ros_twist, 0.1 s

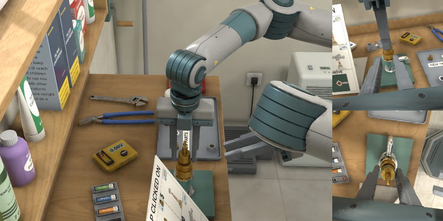R 676 62 991, 0 -1 -100, -99 -13 0, 38. L 566 45 1010, 90 14 -42, 16 -99 0, 26. Base. Camera 554 853 1775, 16 -76 -62, -98 -20 -1

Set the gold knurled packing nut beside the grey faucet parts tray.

right_twist: {linear: {x: 0.000, y: 0.000, z: 0.000}, angular: {x: 0.00, y: 0.00, z: 0.00}}
right_gripper: {position: 0.000}
left_twist: {linear: {x: 0.000, y: 0.000, z: 0.000}, angular: {x: 0.00, y: 0.00, z: 0.00}}
left_gripper: {position: 0.026}
cmd_vel: {linear: {x: 0.000, y: 0.000}, angular: {z: 0.00}}
